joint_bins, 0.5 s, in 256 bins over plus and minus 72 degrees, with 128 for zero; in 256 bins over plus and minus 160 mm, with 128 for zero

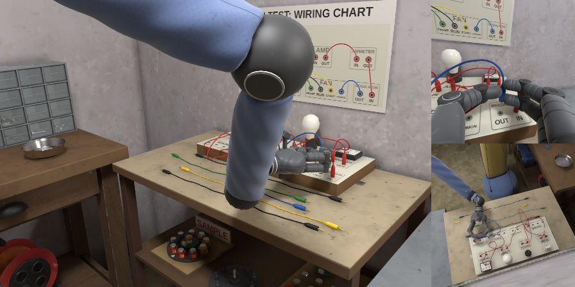R joints 54 49 -112 82 66 -51 158, 904 -519 102, 92 -37 -8, -37 -93 2, 2, tips 0 -14 159, 15 9 160, -15 11 161. Torso joints 920. Base. Camera -93 -909 496, 75 58 -32, 60 -80 -4

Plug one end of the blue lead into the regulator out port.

125 128 132 126 128 130 129 0 128 128 128 128 128 128 128 128 128 128 128 128 128
